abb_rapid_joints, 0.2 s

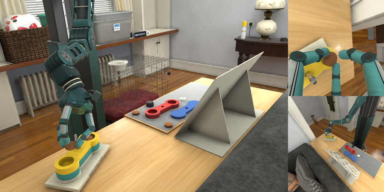R joints 51 25 66 35 -70 45, 484 -418 132, 40 -58 -71, -52 -78 34, 27, tips 0 -25 152, 13 8 148, -22 13 152. Torso joints 752. Base. Camera 1026 -680 490, -63 67 -38, 74 67 -5
MoveAbsJ [51.1,24.5,66.3,34.9,-69.6,44.8], vmax, fine, tool0;
g_MoveTo 27.2;
Set_thumb [0.0,-24.8,151.6];
Set_index [13.4,7.7,148.5];
Set_middle [-22.0,12.7,151.7];
Set_torso [751.9];
Set_base [0.0,0.0,0.0];

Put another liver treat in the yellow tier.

MoveAbsJ [51.7,27.2,55.6,35.8,-61.3,41.7], vmax, fine, tool0;
g_MoveTo 10.8;
Set_thumb [0.0,-16.9,148.6];
Set_index [11.3,6.2,147.7];
Set_middle [-12.1,7.8,147.6];
